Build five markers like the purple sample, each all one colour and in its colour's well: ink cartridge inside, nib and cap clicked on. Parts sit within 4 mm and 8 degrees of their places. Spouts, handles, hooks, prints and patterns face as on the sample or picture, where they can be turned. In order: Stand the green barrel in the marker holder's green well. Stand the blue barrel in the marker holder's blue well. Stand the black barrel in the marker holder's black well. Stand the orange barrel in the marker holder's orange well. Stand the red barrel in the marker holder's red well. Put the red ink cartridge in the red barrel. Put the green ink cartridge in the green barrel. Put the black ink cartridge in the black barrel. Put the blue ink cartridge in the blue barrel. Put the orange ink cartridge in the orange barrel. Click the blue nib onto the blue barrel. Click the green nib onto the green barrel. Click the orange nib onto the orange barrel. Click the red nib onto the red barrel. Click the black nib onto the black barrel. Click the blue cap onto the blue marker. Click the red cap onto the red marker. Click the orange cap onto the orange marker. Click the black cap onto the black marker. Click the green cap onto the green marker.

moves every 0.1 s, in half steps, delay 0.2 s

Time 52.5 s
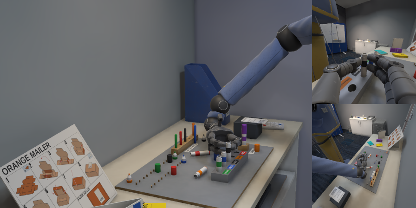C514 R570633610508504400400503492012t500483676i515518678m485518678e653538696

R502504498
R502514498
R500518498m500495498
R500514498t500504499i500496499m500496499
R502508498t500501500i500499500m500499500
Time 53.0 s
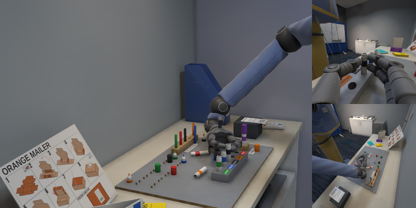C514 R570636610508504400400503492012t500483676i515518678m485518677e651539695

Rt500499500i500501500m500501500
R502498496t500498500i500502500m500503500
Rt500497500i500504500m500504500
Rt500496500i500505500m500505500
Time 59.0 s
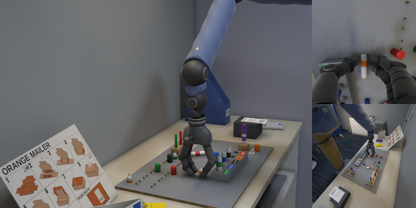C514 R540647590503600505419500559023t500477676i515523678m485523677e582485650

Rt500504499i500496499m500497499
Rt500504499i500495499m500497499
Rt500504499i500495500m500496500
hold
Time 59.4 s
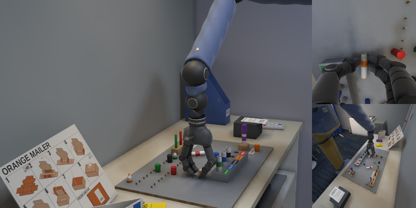C514 R540647590503600504419500559017t500481675i515521677m485520677e582485650

hold
Rt500504499i500495499m500496499
hold
Rm500496499
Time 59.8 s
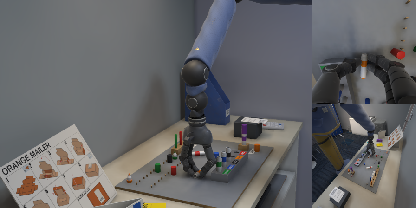C514 R540647590503600504419499559013t500482675i515519677m485518677e582485650

hold
R502496498i500495499
R502486498500502500500t500504499m500496499
R502468498500506500500e517504525
R506442502496520500500t500505499e539506554
R512424509490538499500m500495499
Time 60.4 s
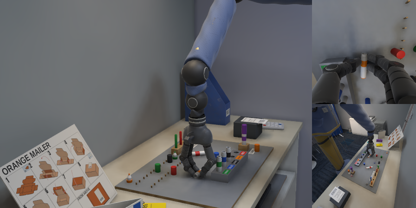C514 R540645590503600504420499560013t500482675i515517677m485518677e583484653

R515412515484560497500
R519412517480578493500
R519430519479590489500t500506498i500495498
R519452521477596483500e584522576
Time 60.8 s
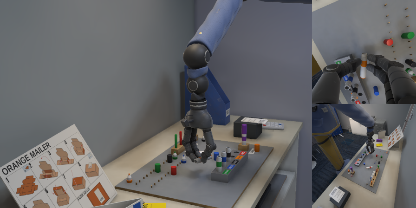C514 R543629592503600494446507584012t500482676i515517678m485517678e599482669

R521476521477598477500e580532570
R521490519477596473500e577548562
R521498519478594469500e573550554
R523500521478594465500e575548552
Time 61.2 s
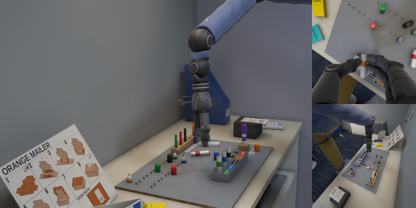C514 R547620596505597477508523597012t500482676i515517677m485517678e613485681

R523500521478592459500e570546542
R523500521478590455500e568546538
R523500521479586449500e562546531
R521500521479584445500e557544527
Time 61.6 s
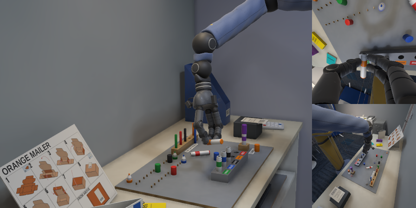C514 R552621600506589455580522555012t500482676i515517677m485517678e632497694

R521500521481582441500e551538523
R523500519481578437500e547536518
R523500519479574433500e545536514
R523500519480570429500
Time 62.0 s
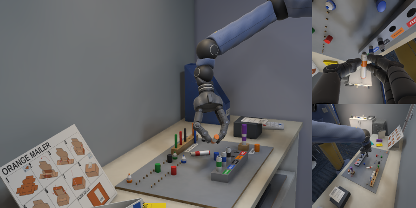C514 R556621604507579439600492501012t500482676i515517677m485517678e642504698

R521500519482566425500
R521502521482564423500
R523500519482560419500
R525500519480556417500
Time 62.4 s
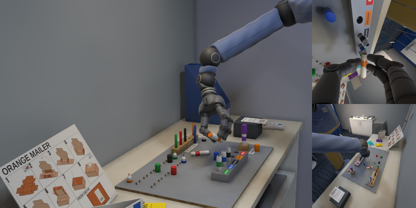C514 R561621609508562422562436455012t500482676i515517677m485517678e653513701

R523502519481550413500e514534501
R523502517481544411500
R521500517483540409500i500495499m500494498
R523502517483536405500
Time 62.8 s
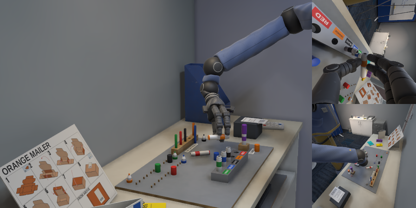C514 R566621613508546412500412453012t500482676i515517677m485517678e657519702

R523502517483532403500
R523502517481526403500
R523502515483520407500
R521502513485514413500
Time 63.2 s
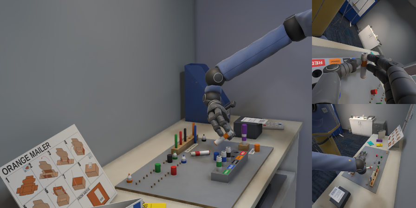C514 R570621618509527404431433475012t500482676i515517678m485517678e661528701

R518506509486510427500e477528487
R514514505489506445500e471516488
R508520500494502470500e467514486
R504526498497500488500
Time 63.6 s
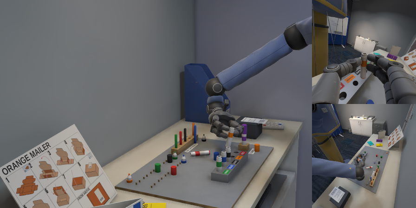C514 R574622622508507401401492492012t500482676i515517678m485517678e660537698

R502518496
hold
R504496496502500500500
R504496496
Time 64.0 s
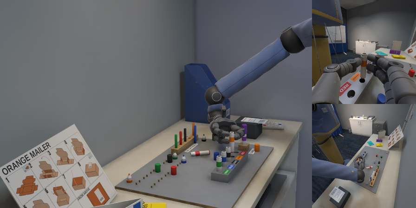C514 R575627622508504400400501492012t500482676i515517678m485517678e657540696

hold
hold
hold
R502502494
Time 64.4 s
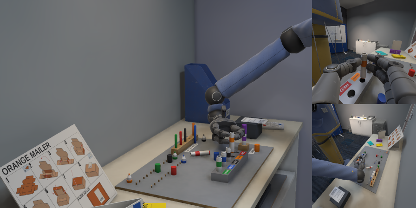C514 R575627622508504400400501492012t500482676i515517678m485517678e657539697

R504506492
R504508492
R504508494
R504508496
R504506498
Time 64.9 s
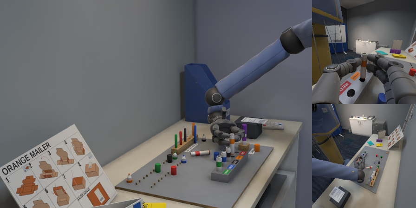C514 R575629621508504400400501492012t500482676i515517678m485517678e657540696

R502506496
R502508496
R502508496
R502506496
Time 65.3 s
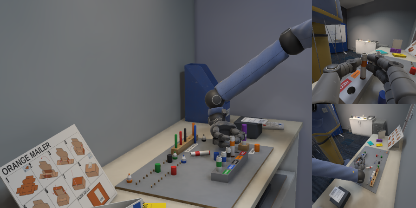C514 R575631621508504400400501492012t500482676i515517678m485517678e655541695

hold
R502500496
R502498496
hold
